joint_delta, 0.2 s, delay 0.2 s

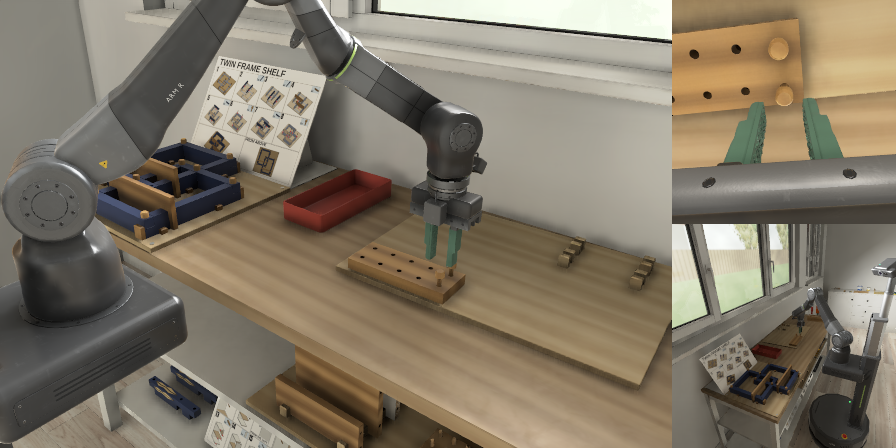R joints 32 55 69 0 56 -33, 531 -368 97, 0 0 -100, 1 -100 0, 30. Torso joints 475. Base. Camera -284 -813 609, 69 58 -44, 64 -77 0

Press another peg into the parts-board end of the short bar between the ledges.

R500524505499468501500 B500500500
